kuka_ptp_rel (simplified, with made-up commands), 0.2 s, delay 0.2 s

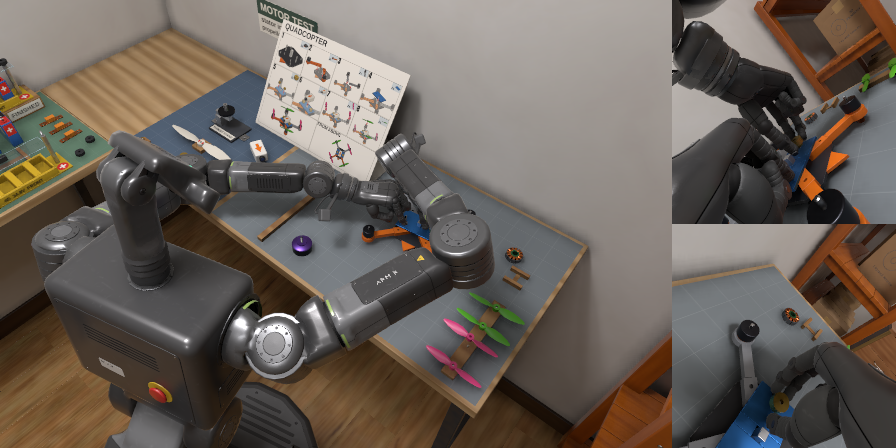R joints 119 42 -114 91 78 -105 133, 542 -341 43, 0 0 -100, 1 -100 0, 20, tips 14 28 125, 25 62 126, 6 62 126, -10 42 59, -22 40 54. L joints 84 1 -83 71 92 -18 -19, 536 -264 34, 16 -58 -80, -21 77 -60, 0, tips 21 -44 80, 17 -51 125, 6 -43 74, -10 -40 66, -22 -38 60. Torso joints 188. Base. Camera -240 -455 935, 59 28 -76, 42 -91 0

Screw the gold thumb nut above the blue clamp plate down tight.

R: PTP_REL {A1 2.33, A2 8.25, A3 -0.85, A4 5.88, A5 -4.16, A6 14.37, A7 -22.86}
R: GRIP(28.5)
R: SET_thumb({thumb_x -0.2, thumb_y 0.6, thumb_z -1.0})
R: SET_index({index_x -0.5, index_y -1.0, index_z 0.0})
R: SET_ring({ring_x 0.0, ring_y -0.1, ring_z 1.0})
R: SET_little({little_x 0.8, little_y -1.2, little_z 2.1})
L: PTP_REL {A1 0.33, A2 0.07, A3 -0.12, A4 0.24, A5 -0.30, A6 0.04, A7 0.59}
SET_torso({t1 -1.3})
